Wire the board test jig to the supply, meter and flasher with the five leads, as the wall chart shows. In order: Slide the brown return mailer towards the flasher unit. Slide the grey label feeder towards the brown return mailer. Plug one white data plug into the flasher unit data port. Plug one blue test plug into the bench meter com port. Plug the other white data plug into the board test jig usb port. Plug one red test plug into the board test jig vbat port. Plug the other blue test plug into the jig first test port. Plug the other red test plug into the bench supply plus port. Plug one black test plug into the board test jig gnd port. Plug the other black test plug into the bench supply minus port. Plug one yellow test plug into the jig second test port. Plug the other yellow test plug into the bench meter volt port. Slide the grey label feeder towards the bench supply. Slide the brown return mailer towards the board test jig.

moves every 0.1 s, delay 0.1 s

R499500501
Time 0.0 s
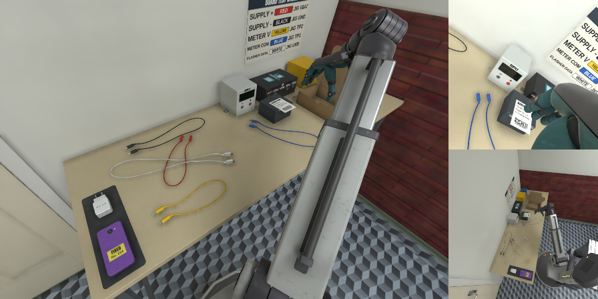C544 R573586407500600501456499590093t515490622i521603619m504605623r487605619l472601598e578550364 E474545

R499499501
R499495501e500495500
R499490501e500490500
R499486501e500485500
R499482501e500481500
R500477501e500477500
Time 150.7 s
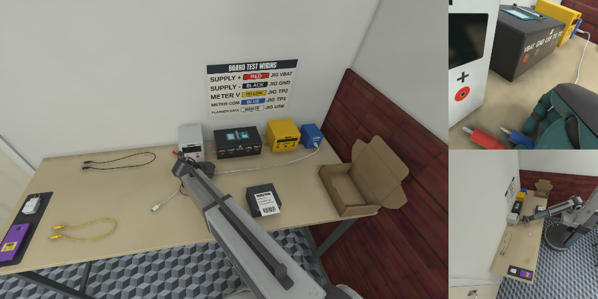C547 R471718410487594532592500538004t518531603i518563604m506537586r492531578l481532571e466664361 E500546

Rt499505501i500496500
hold
Ri500496499
R502504502t499503500i501495499
Rt499499499i500499499r500500499
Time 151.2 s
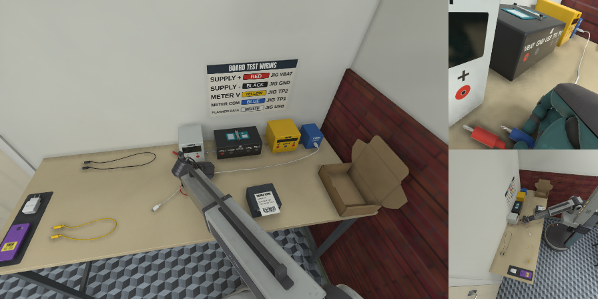C547 R470718410487594532592500538000t519535604i519559604m507536586r492531578l481532571e466664361 E500546

Rt499502499i501496498m500499497r500499497l501500498
Rt500504499i501496498m500498496r500499496l502499496
Rt499504500m500498496r500499496
Rm500498496r500499496l502499496
Rm500498496r500499496l502500496
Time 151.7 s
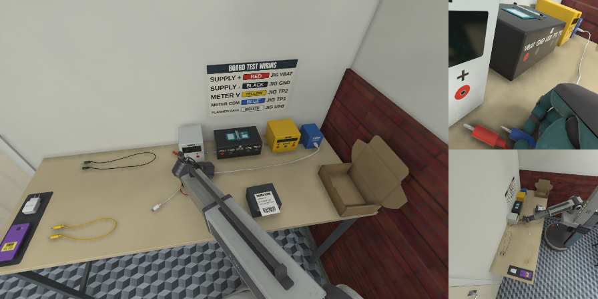C547 R471718410487594532592500538000t519536603i519558603m507535583r492530575l483531567e467665361 E500546

Rt499503499i500495498m500499496r500499496l501500496
Rm500499496r500499496l501500497
Rm500499496r500499496l500500497
Ri501495498m500499496r500499496
R501502501t499504498i501494497m500500497
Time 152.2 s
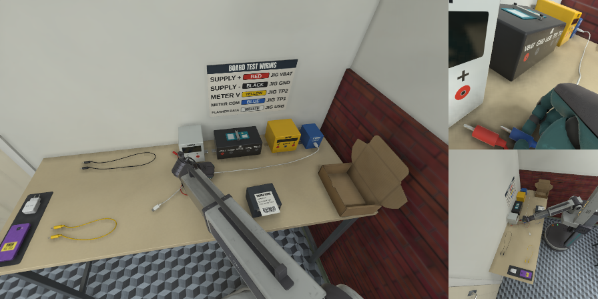C547 R471718410487594532592500538000t519536603i519558604m507532576r492529569l483531561e466665361 E500546

R501498501t500509496i502490494r500500498
R502494501t500513493i503486491m500500498r500500498l501500499
R502490501t501512494i503487492m500500497r500500497l501500498
R502488500t500508496i502491495m500500497r500500496
R503488500t500506496i501493496m500500497
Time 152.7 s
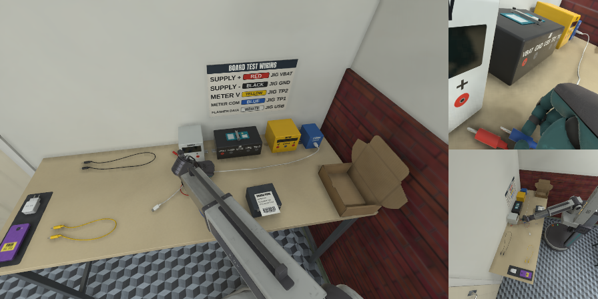C548 R471715410487594532592500538000t518537604i519557603m507532572r492528566l483531558e467662360 E500546

R507488501t500507496l500500499
R518487502499501500500r499501498
R529486503499502500500
R542485503499503500500
R552484504499503500500
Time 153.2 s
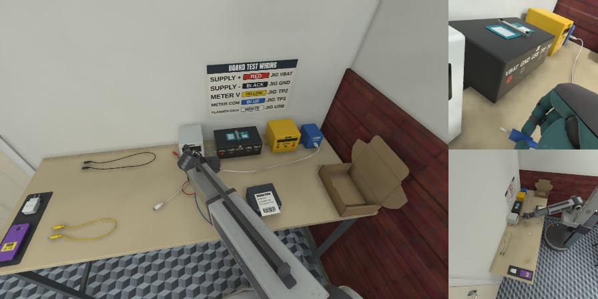C548 R480708410488594531593500536000t518536604i519557604m507532570r492529564l483531557e473656361 E500546

R557485504499504500500
R558489504499504499500i502492495
R559492504499504499500t501509494i502491494
R559495504500505499500t501511493i502489493
R560497504500505499500t501512493i502488493
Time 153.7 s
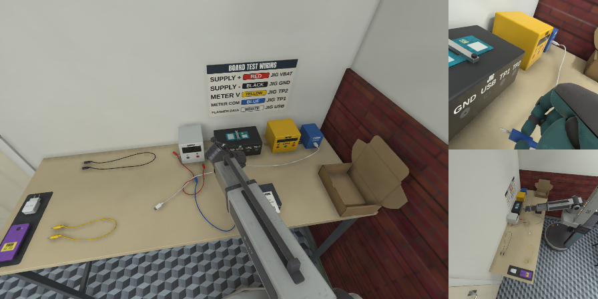C548 R508702412490595530595500531000t518537604i519557604m507532570r492529564l483531556e497650363 E500546

R560499504499504499500t502513492i502487492
R560500505499504499500t502515490i501486490
R560500505499505499500i502487491r500500498
R559500504499505499500
R559499504499504499500
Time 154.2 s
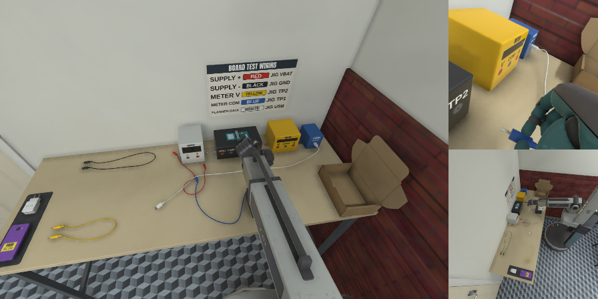C548 R544701415493595529598500522000t517537605i520556603m507532570r492529564l483531556e522649366 E500546

R560499504499504500500
R559498505499504500500
R555498504499504499500
R549498504499504499500
R537499503500503499500
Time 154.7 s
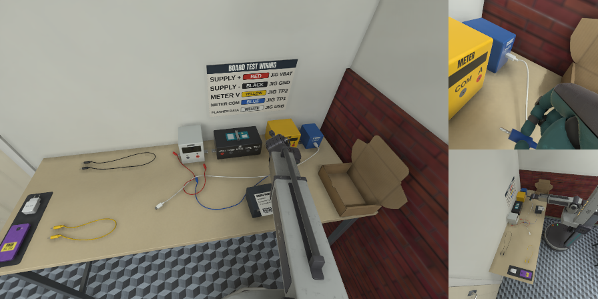C546 R573695421495596527599501515000t517537605i520556603m507532570r492529564l483531556e545642374 E500546

R524499502500502499500t502513491i502489492
R512500501t502512492i501490493
Rt502507495i501494497
Rt501507495
R500500500
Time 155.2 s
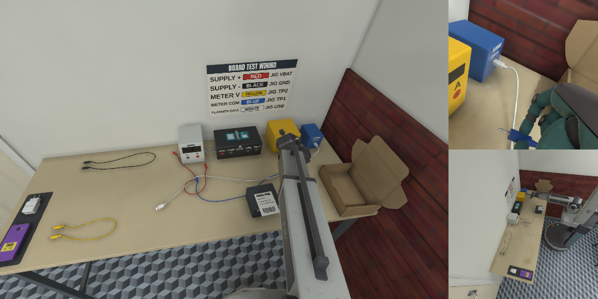C546 R582694421496596527599500512000t518537605i522557603m507532570r492529564l483531556e554642376 E500546

Ri500493496
hold
hold
hold
hold
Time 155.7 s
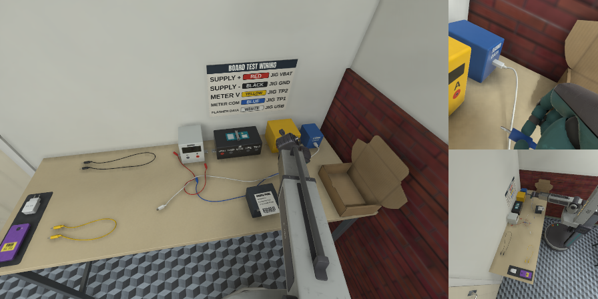C546 R582694421497596527599500512000t518537604i519557604m507532570r492529564l483531556e554642376 E500546

R498505505500499500500t501510494i502490494r500500499
R497511511500498500500
R496515517500497500500i502490493
R495517520500497500500
R495513519500498500500
